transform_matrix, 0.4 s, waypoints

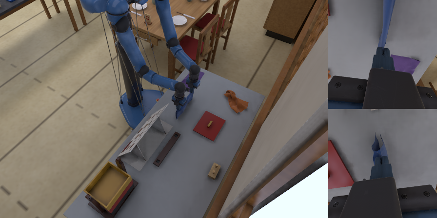R 547 -233 132, 0 0 -100, -100 -1 0, 2. L 545 -37 130, 0 0 -100, -100 -1 0, 2. Base. Camera 1022 -1120 1531, -33 48 -82, 83 56 0
right matrix: 0.013 -1.000 0.004 0.547 -1.000 -0.013 0.000 -0.233 0.000 -0.004 -1.000 0.132; gripper: 0.002
left matrix: 0.008 -1.000 0.000 0.545 -1.000 -0.008 -0.004 -0.037 0.004 0.000 -1.000 0.130; gripper: 0.002
base: 0.000 0.000 0.000

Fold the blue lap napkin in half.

right matrix: 0.012 -1.000 0.002 0.565 -1.000 -0.012 -0.001 -0.233 0.001 -0.002 -1.000 0.147; gripper: 0.000
left matrix: 0.008 -1.000 0.002 0.564 -1.000 -0.008 -0.001 -0.035 0.001 -0.002 -1.000 0.144; gripper: 0.000
